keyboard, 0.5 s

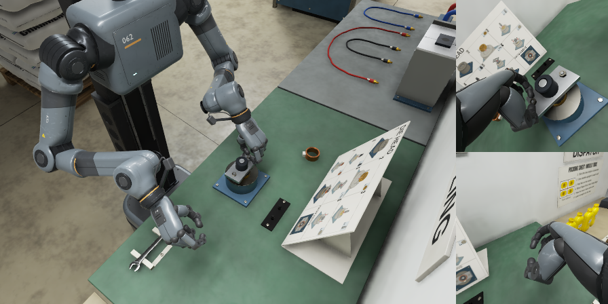R -82 735 374, 71 70 7, 11 -1 -99, 9, tips 17 28 108, 26 64 109, 6 44 75, -13 40 66. L 54 826 690, 1 100 1, -70 0 72, 3, tips 17 -32 107, 25 -61 108, 6 -44 72, -13 -40 64. Base. Camera 918, -2 76 65, 100 3 0

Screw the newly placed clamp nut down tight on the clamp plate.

R> x1 L> a3 r1 w2 k1 q50 l1 x3 thumb 1 -7 -3 index 0 5 -2 middle 0 0 2 ring 0 0 2
